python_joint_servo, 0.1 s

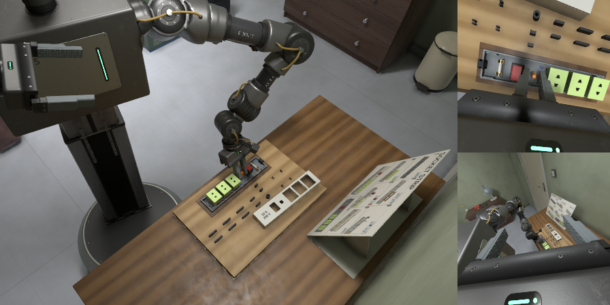R joints 103 32 -48 143 -50 -1 -37, 310 23 692, 7 95 -29, 99 -10 -8, 110. L joints 43 70 -117 124 6 -58 -70, 278 407 62, 36 11 -93, 29 -96 0, 18. Torso joints 887. Camera 862 21 1157, -51 29 -81, 45 89 3
right.servo_j([1.791, 0.560, -0.835, 2.496, -0.871, -0.016, -0.653])
right.gripper.move(0.110)
left.servo_j([0.743, 1.226, -2.035, 2.163, 0.097, -1.020, -1.221])
left.gripper.move(0.018)
torso.move(0.887)

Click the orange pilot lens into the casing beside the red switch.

left.servo_j([0.746, 1.229, -2.034, 2.169, 0.092, -1.022, -1.218])
left.gripper.move(0.023)
